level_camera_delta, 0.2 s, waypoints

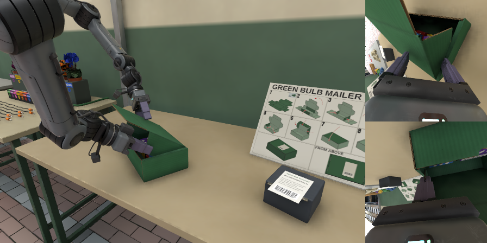R -123 344 636, 72 58 39, -46 -2 89, 2. L -164 332 856, 32 75 -58, -36 67 66, 84. Base. Camera 458, -1 37 93, 100 3 0

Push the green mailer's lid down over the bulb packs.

R499500500500500501514 L500504500500500500501 B500500500
